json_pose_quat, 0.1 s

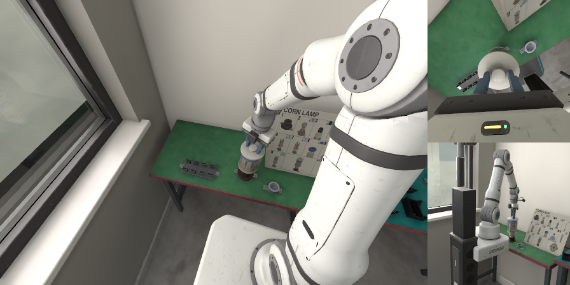R 432 145 977, 1 0 -100, -43 -90 -1, 40. Base. Camera -5 172 1547, 58 18 -80, 30 -95 0
{"arm": {"position": [0.432, 0.145, 0.977], "rotation": [0.003, -0.975, 0.222, -0.003], "gripper": 0.040}, "base": [0.000, 0.000, 0.000]}

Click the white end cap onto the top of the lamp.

{"arm": {"position": [0.431, 0.145, 0.982]}}
